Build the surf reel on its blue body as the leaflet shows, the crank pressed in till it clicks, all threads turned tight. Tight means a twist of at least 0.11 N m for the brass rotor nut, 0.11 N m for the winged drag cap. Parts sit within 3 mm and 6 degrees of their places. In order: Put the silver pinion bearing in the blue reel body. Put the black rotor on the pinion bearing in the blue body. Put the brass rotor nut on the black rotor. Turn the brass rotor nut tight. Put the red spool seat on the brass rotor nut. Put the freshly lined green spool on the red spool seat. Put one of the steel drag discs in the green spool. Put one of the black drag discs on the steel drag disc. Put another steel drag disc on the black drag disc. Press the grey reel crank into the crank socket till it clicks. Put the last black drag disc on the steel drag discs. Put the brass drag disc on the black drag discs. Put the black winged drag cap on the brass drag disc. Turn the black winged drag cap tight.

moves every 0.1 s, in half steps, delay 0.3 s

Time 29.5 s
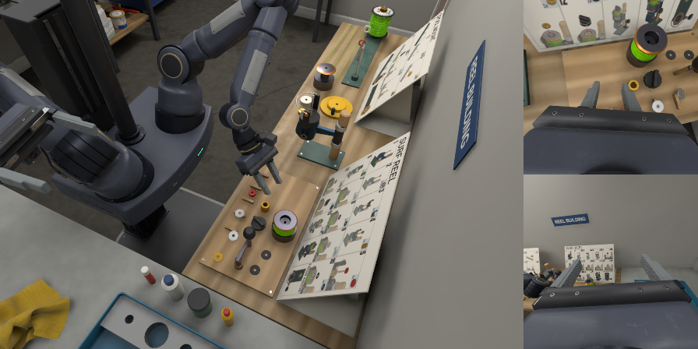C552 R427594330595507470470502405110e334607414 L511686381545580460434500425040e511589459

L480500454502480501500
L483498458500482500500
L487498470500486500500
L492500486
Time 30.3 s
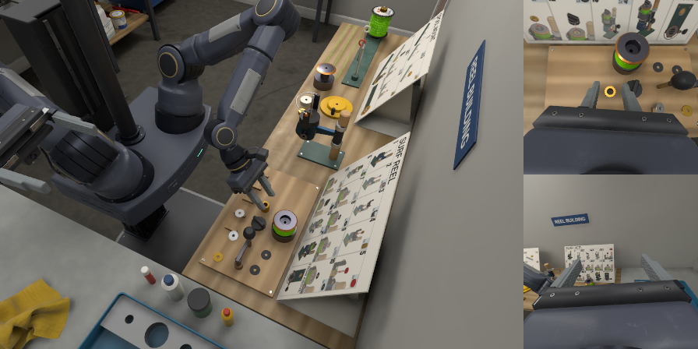C552 R427594330595507470470502405110e334607414 L506685370551580469448500415040e510593442

hold
hold
L498498503
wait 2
L500500500
hold
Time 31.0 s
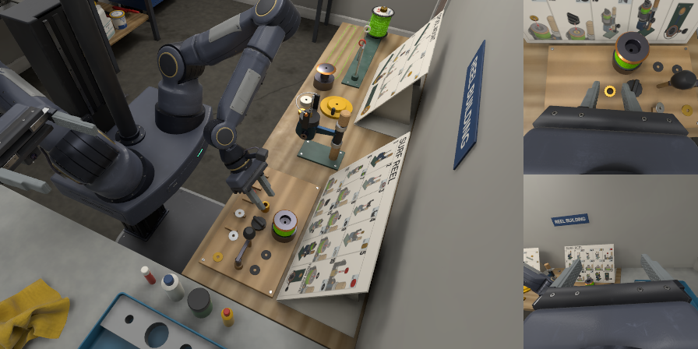C552 R427594330595507470470502405110e334607414 L506685370551580469448500415040e510593442

L500508500
L500522500
L500530500
L499530502
L499520502
hold
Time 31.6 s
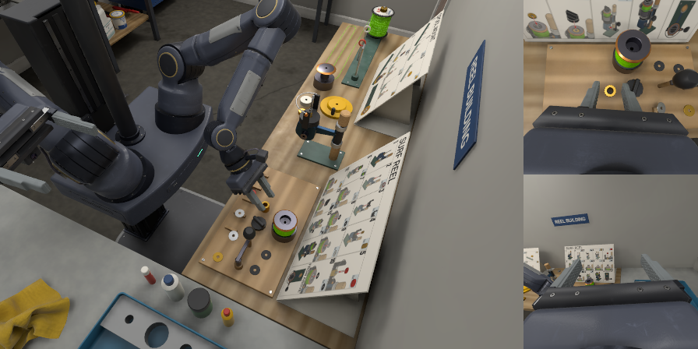C552 R427594330595507470470502405110e334607414 L506688370551580469448500415040e511594441

hold
L500500500
L500500500500500500479
hold
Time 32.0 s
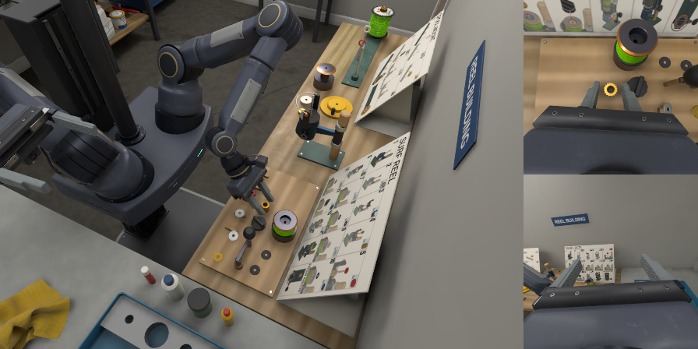C552 R427594330595507470470502405110e334607414 L506692370551580469448500415040e512597439

hold
hold
hold
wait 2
L499498502500500500494
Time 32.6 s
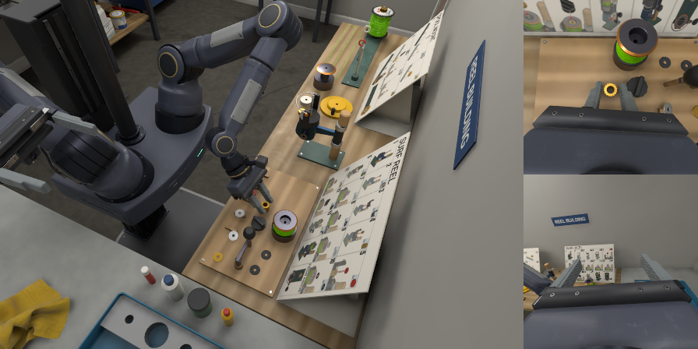C552 R427594330595507470470502405110e334607414 L506692370551580469448500415025e512597438

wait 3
L504472509
L511444520
L522426542500498500500
L532420560500496500500e474438598
L539414573500496500500e462434614
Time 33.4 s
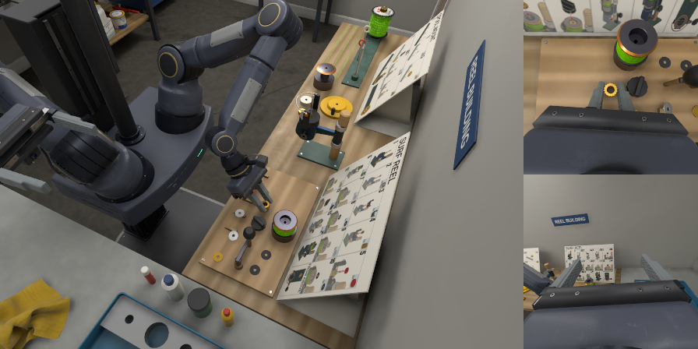C552 R427594330595507470470502405110e334607414 L507690370551580469448500415024e511596440

L541414574500496500500
L538416570500496500500
L538418570500496500500
L538418570500496500500
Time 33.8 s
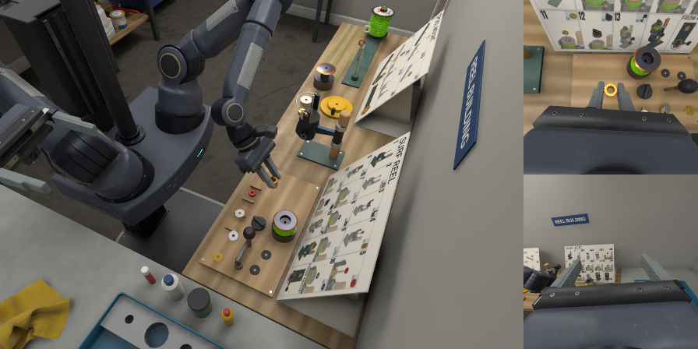C552 R427594330595507471470502405110e334607414 L513674382552580470449500414024e506582459

L539414573500496500500
L538416570500496500500
L540418571500496500500
L542424575500496500500
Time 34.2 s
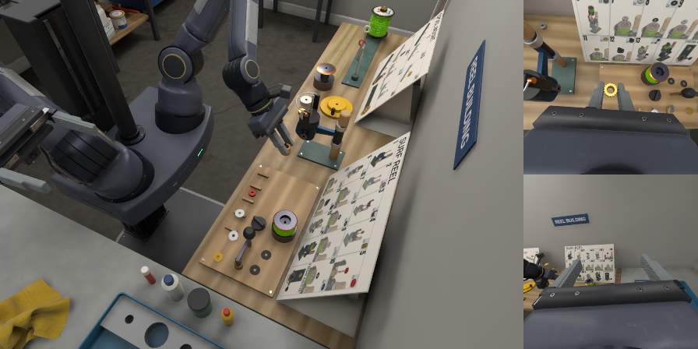C552 R427594330595507471470502405110e334607414 L520659395552580471451500413024e489570481

L544434580500496500500
L549456588
L548480590501498498500
L538504570501498498500
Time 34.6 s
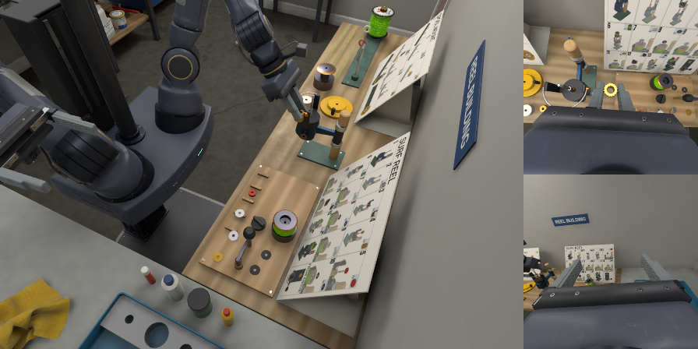C552 R427593330595507470470502405110e334607414 L529640411553580472454500411024e465561491

L523524543
L511546520502498501500
L503560506
L500562500
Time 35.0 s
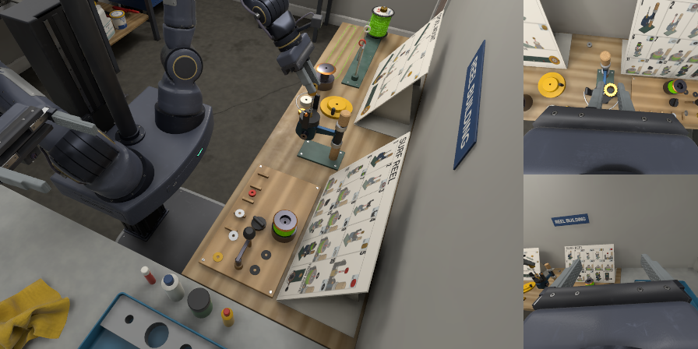C552 R427593330595507470470502405110e334607414 L538634427554580473456500410024e450558488

L498552499
L498530499
L498510499
hold
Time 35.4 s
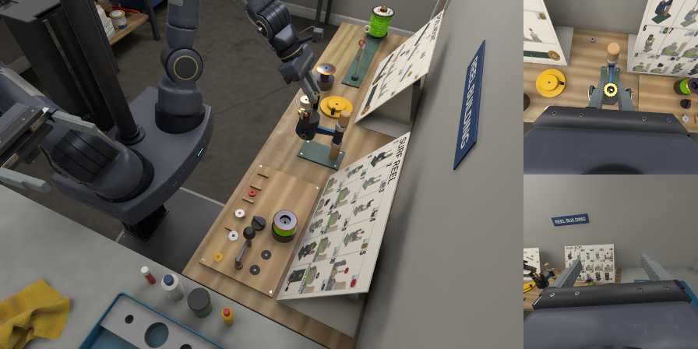C552 R427593330595507470470502405110e334607414 L540645431554580474457500410024e457560491

hold
hold
hold
L501498498
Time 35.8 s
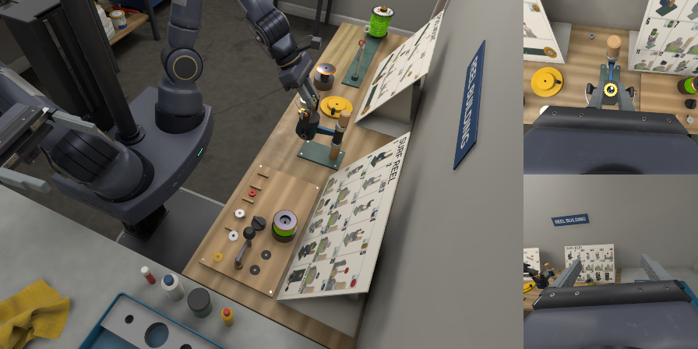C552 R427593330595507470470502405110e334607414 L540650431554580474457500410024e461561492

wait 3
L498500499
L499502497
L499506497
L500508500
L500510500
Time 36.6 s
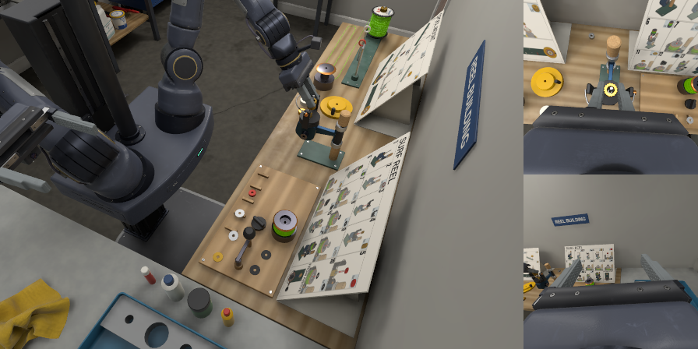C552 R427593330595507470470502405110e334607414 L540650431554580474457500410024e461561492

L500512500
L498512499
L498510499
L498510499
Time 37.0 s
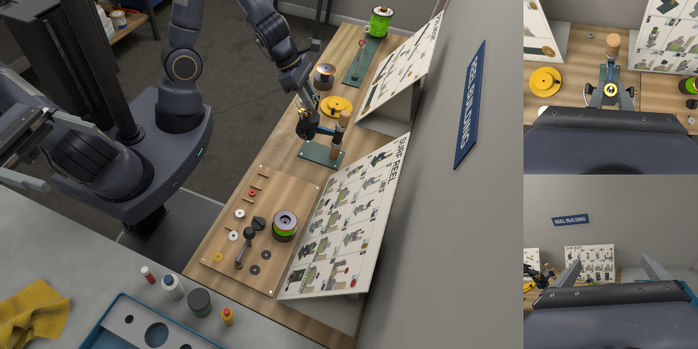C552 R427593330595507470470502405110e334607414 L540652431554580474457500410024e462561492

L500512500
L500512500
L500512500
L501510498
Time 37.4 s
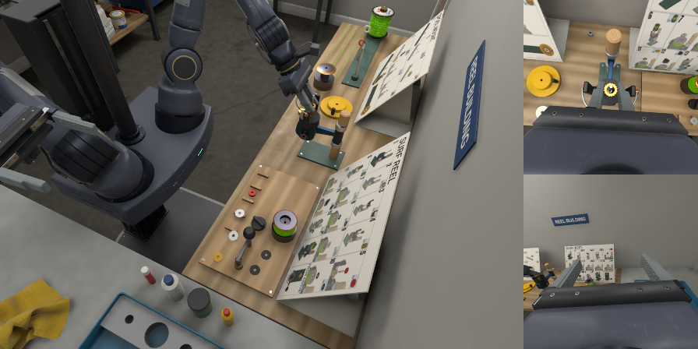C552 R427593330595507470470502405110e334607414 L540654431554580474457500410024e464562492

L499508497
L498504499
hold
hold
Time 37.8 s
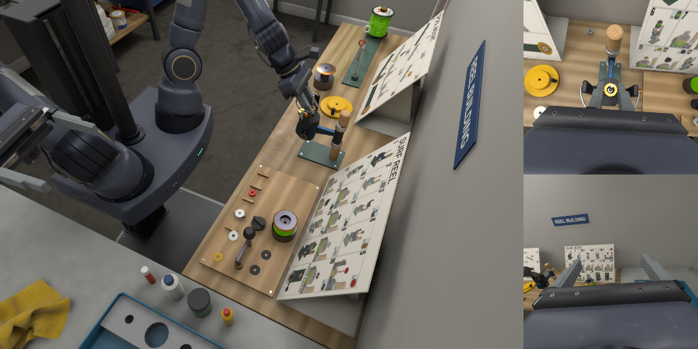C552 R427593330595507470470502405110e334607414 L540657431554580475457500410024e467563493

L499500497500500500510
hold
hold
hold
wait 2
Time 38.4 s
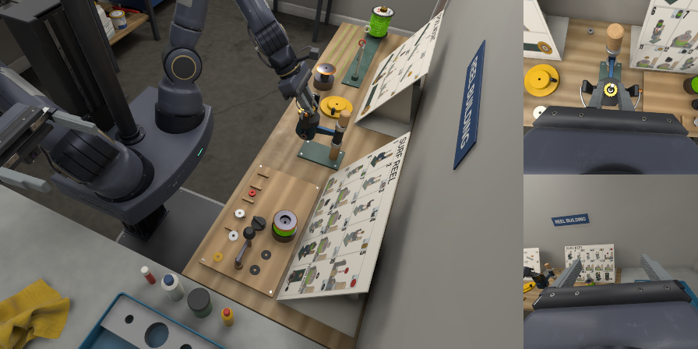C552 R427593331595507470470502405110e334607414 L540657431554580475457500410025e467563493

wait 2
L501500503502500508500
L501502503507500516500e521512512
L499504502512500523500
L497506501514500529500
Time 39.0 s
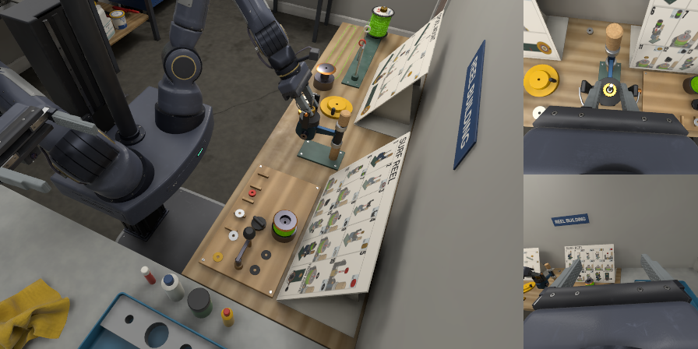C552 R427593330595507470470502405110e334607414 L540657431554580475457500410034e467563493

L496506500514500531500
L496504500515500534500
L497502501515500534500
L497502501514500531500
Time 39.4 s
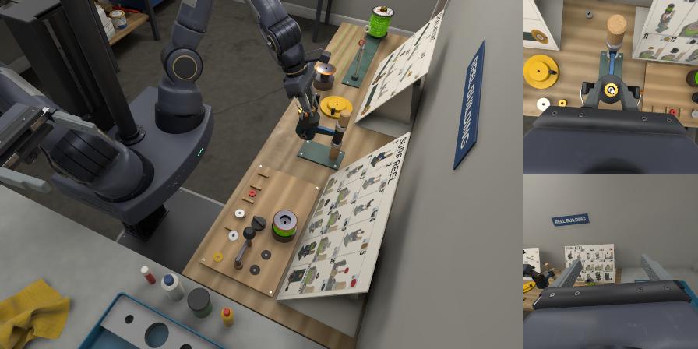C552 R427593330595507470470502405110e334607414 L540658431541589481457500410034e473566495

L496504502514500531500
L495502501515502530500
L495500501512500523500
L497500501509500517500
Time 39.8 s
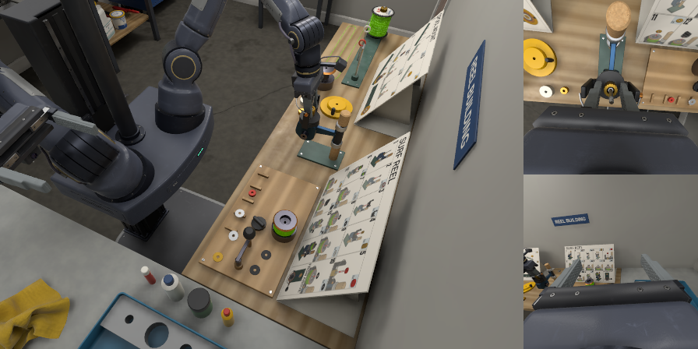C552 R427593330595507470470502405110e334607414 L539658431519598491457500410034e485572495

L497500501506500510500
hold
hold
L500500500498458499500
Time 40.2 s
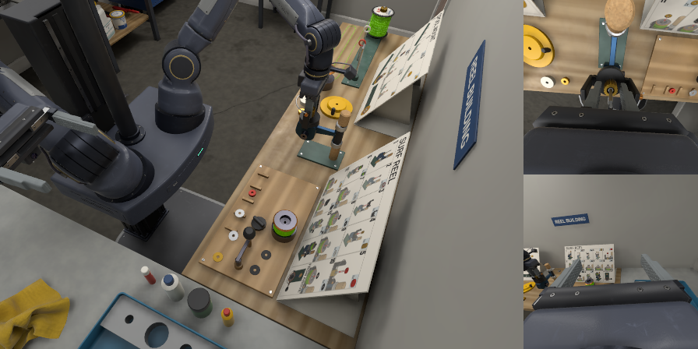C552 R427593330595507470470502405110e334607414 L538659432501600499457500410034e493577492

L500500500500418500500
L500498500500400500500
L500498500501398498500
L500498500501396498500
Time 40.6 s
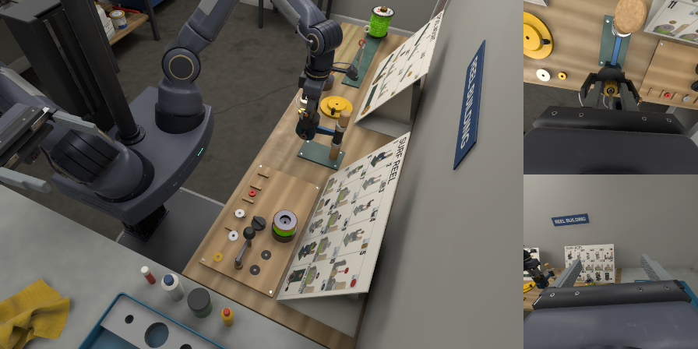C552 R427593330595507470470502405110e334607414 L538659432500600500475500403034e494577491

L498500499500398500500
L500498500500398500500
L499498502500396500500e493492492
L498498499500398500500
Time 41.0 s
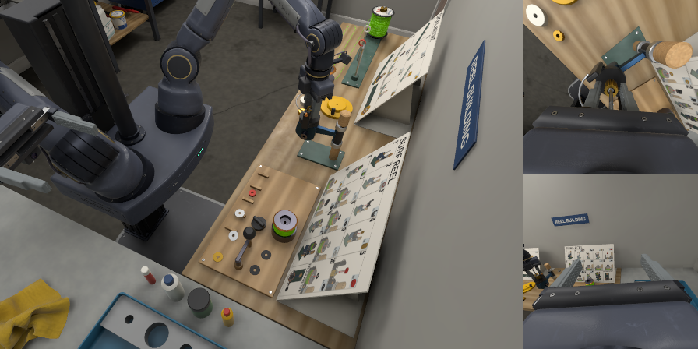C552 R427593330595507470470502405110e334607414 L539659432500600500546500411034e491574488

L498500499500396500500
L498500499500398500500
L500500500500406500483
L500498500500440500500
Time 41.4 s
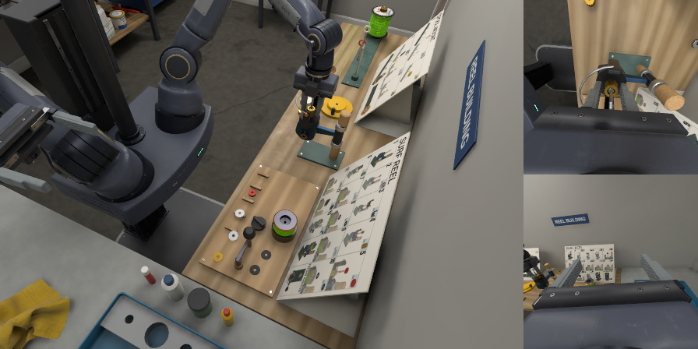C552 R427593330595507470470502405110e334607414 L538659432500600500591500458034e489571485

L500498500500488500500
L500500500500546500500
L497500501500590500500
L497500501500612500500
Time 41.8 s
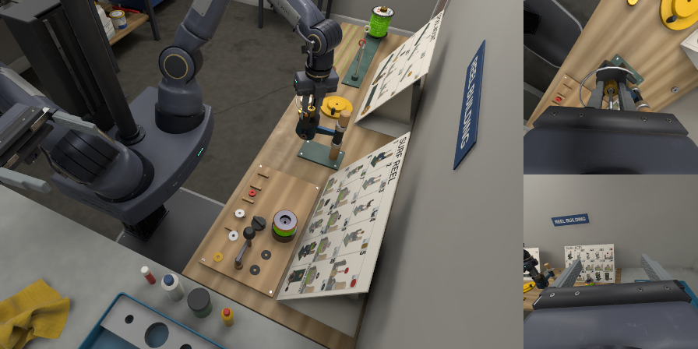C552 R427593330595507470470502405110e334607414 L538659432500600500598500518027e488570483

L497500501500616500500
L497500501500616500490
L498500499500616500500e514518520
L498500499500618500500
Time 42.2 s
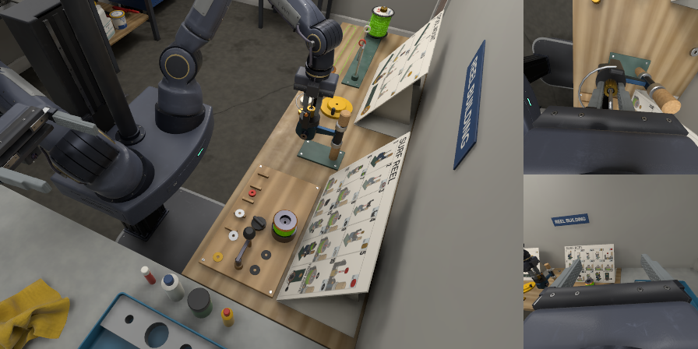C552 R427593330595507470470502405110e334607414 L539659432500600500590500457024e489571485

L498500499500616500500
L497500501500616500500
L497500501500618500500
L497500501500616500500
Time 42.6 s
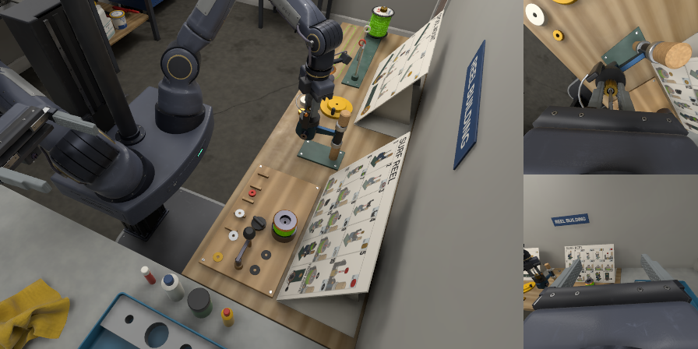C552 R427593330595507470470502405110e334607414 L539659432500600500528500404024e492574488

L497500501500614500500
L497500501500616500500e518526522
L497500501500618500500
L497500501500616500500
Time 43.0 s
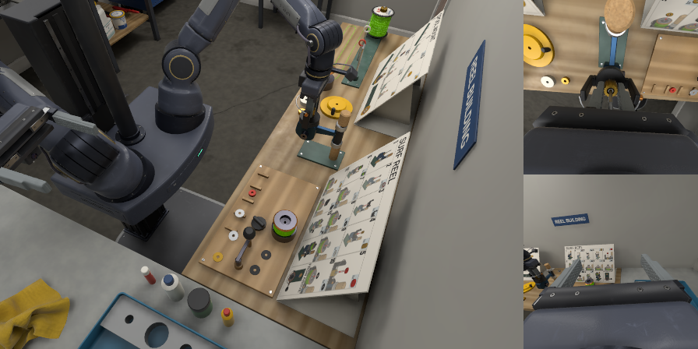C552 R427593330595507470470502405110e334607414 L539659432500600500457500410024e494577491

L498500499500616500500
L498500499500616500500
L497500501500616500500
L497500501500616500500
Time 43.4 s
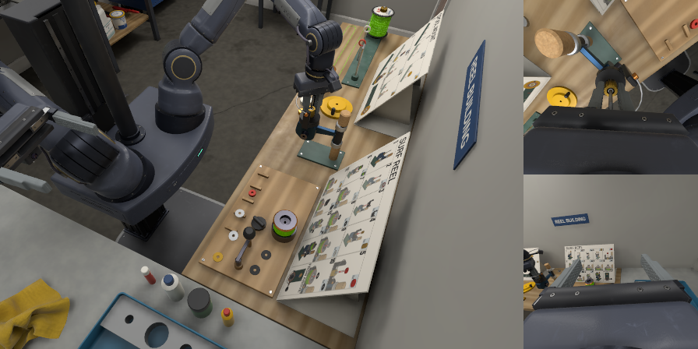C552 R427593330595507470470502405110e334607414 L539659432500600500402500482024e497582495

L497500501500614500500e521536516
L497500501500616500500
L497500501500618500500
L498500499500618500500
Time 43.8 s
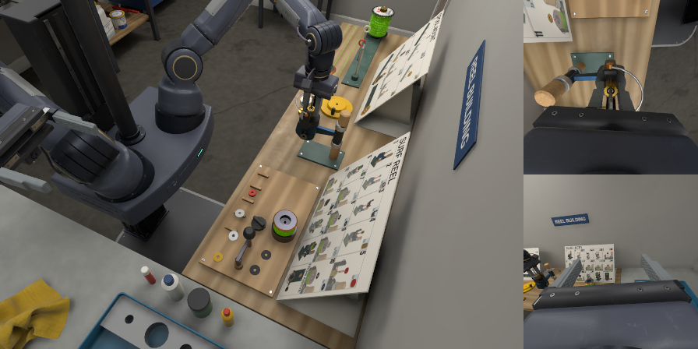C552 R427594330595507470470502405110e334607414 L539659432500600500415500552024e500588499

L498500499500618500500
L498500499500616500500
L497500501500610500500e518538508
L497500501500570500500
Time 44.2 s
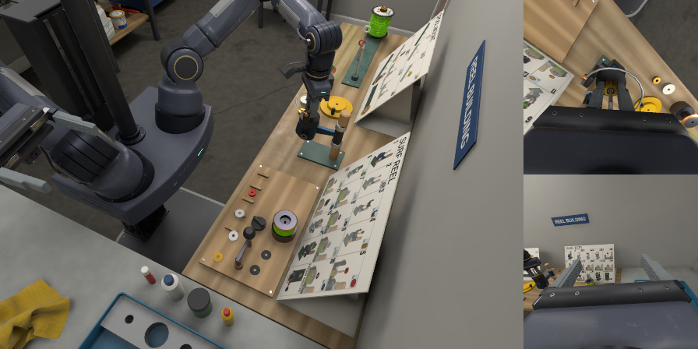C552 R427593330595507470470502405110e334607414 L539659432500600500492500600024e504595502

hold
L497500501500504500500
hold
L497500501500500500510
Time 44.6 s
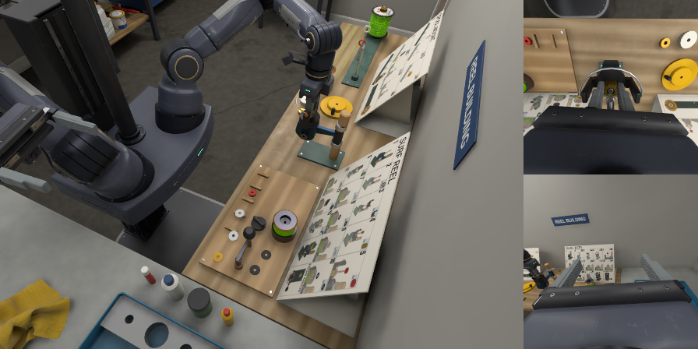C552 R427593330595507470470502405110e334607414 L539659432500600500552500586024e507602503

L498500499500500500509
hold
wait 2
L500498500
hold
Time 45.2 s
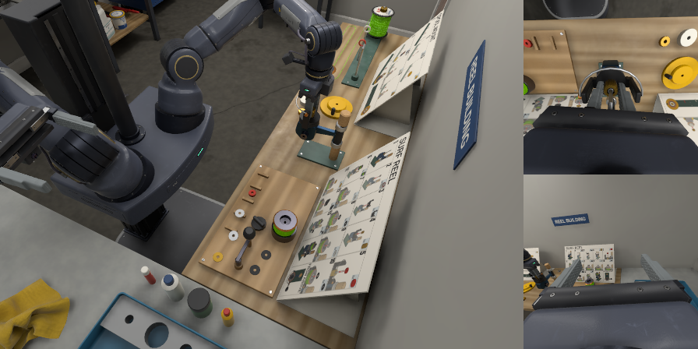C552 R427593330595507470470502405110e334607414 L539659432500600500553500585026e507602503

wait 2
L497500501500454500500
L497500501500410500500
L498498499500390500500
L499498497500388500500
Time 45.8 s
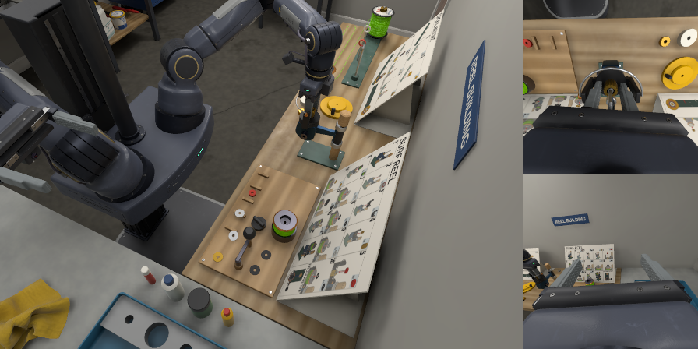C552 R427593330595507470470502405110e334607414 L539659432500600500550500587033e507602503

L500498500500390500500
L500498500500390500500e485474489
L500498500500390500500
L498500499500386500500
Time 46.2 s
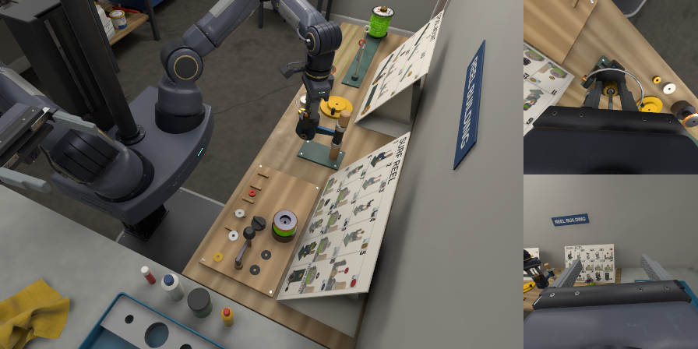C552 R427593330595507470470502405110e334607414 L538659432500600500474500596033e504595502

L498498499500388500500
L498498499500388500500
L500498500500390500500
L500500500500386500500
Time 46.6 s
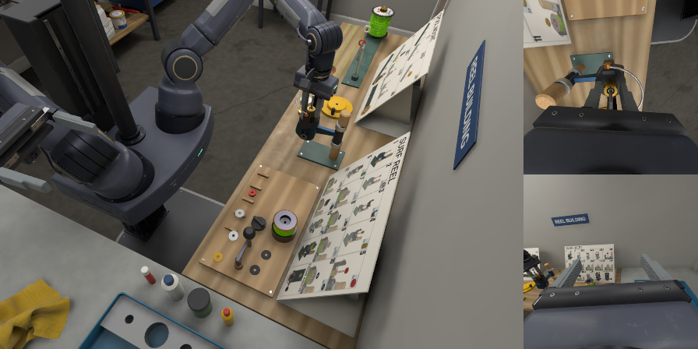C552 R427593330595507470470502405110e334607414 L538659432500600500412500548033e501589499

L500500500500388500500
L498498499500388500500e486480488
L498498499500390500500
L499500502501388498500
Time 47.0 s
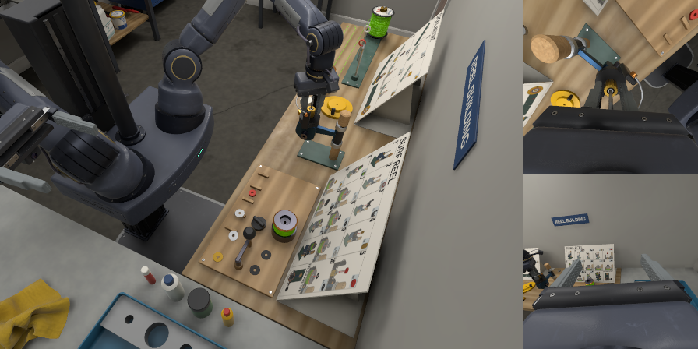C552 R427593330595507470470502405110e334607414 L539659432500600500405500469033e497583495

L500500500501388498500
L498498499500390500500
L498498499500390500500
L500498500500388500500
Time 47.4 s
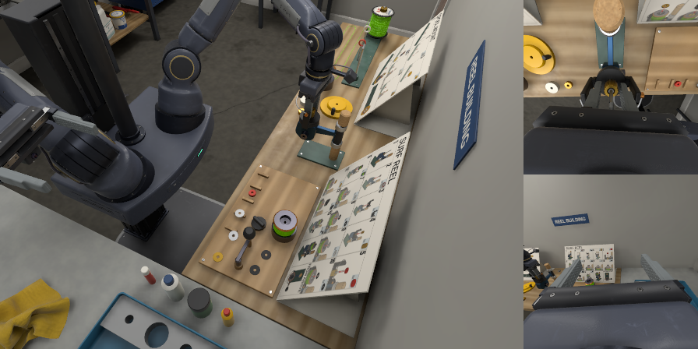C552 R427593330595507470470502405110e334607414 L539659432500600500456500410033e494578492

L500500500500388500500
L500500500500390500500
L498498499500390500500e493490489
L498498499500390500500
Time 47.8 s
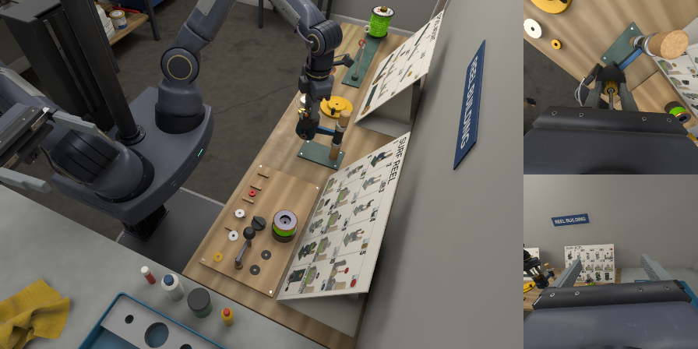C552 R427593330595507470470502405110e334607414 L539659432500600500534500406033e492574488

L499500502500386500500
L498500499500398500484
L498498499500434500500
L500498500502486501500
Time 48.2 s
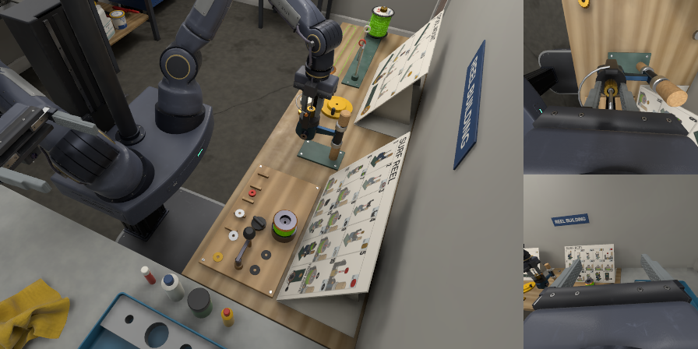C552 R427593330595507470470502405110e334607414 L539659432500600500591500458033e490572486

L500500500500544500500
L497500501500590500500
L497500501500614500500
L497500501500618500500
